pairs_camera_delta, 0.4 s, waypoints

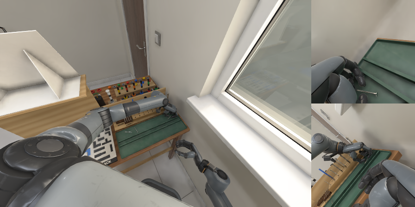R 126 251 591, -95 -8 30, 29 -60 75, 30, tips 17 23 123, 26 70 125, 6 70 124, -15 70 121. L 112 101 804, -2 68 73, -100 -1 -2, 5, tips 17 -31 107, 25 -61 109, 6 -44 75, -13 -40 67. Base. Head 20 48. Camera 665, 0 -67 -74

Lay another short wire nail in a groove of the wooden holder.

R: position x=+0 y=+0 z=+0 grip=+1 thumb thumb_x=+0 thumb_y=+0 thumb_z=+0 index index_x=+0 index_y=+0 index_z=+0 middle middle_x=+0 middle_y=+0 middle_z=+0 ring ring_x=+0 ring_y=+0 ring_z=+0 | L: position x=+0 y=+0 z=+0 grip=-5 thumb thumb_x=+0 thumb_y=-5 thumb_z=+0 index index_x=+0 index_y=+4 index_z=+0 middle middle_x=+0 middle_y=+0 middle_z=+0 ring ring_x=+0 ring_y=+0 ring_z=+0 | base forward=+0 left=+0 turn_left=+0.0
